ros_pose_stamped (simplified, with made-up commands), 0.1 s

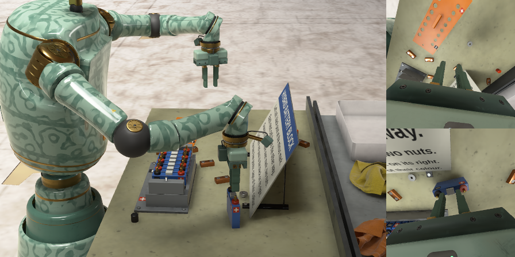R 567 -234 110, -1 0 -100, 19 -98 0, 26. L 460 332 212, -1 -1 -100, 93 37 -1, 26. Base. Camera 616 -1701 875, -10 92 -38, 99 10 -2
right_pose: {position: {x: 0.5670, y: -0.2340, z: 0.1101}, orientation: {x: -0.996, y: -0.095, z: 0.004, w: 0.001}}
right_gripper: {position: 0.0256}
left_pose: {position: {x: 0.4597, y: 0.3321, z: 0.2122}, orientation: {x: 0.563, y: 0.826, z: -0.007, w: 0.001}}
left_gripper: {position: 0.0256}
base: {forward: 0.0000, left: 0.0000, turn_left: 0.000}

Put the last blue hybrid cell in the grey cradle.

right_pose: {position: {x: 0.5661, y: -0.2334, z: 0.1065}, orientation: {x: -0.996, y: -0.093, z: 0.003, w: 0.000}}
left_pose: {position: {x: 0.4598, y: 0.3320, z: 0.2121}, orientation: {x: 0.563, y: 0.826, z: -0.007, w: 0.001}}
base: {forward: 0.0000, left: 0.0001, turn_left: 0.000}
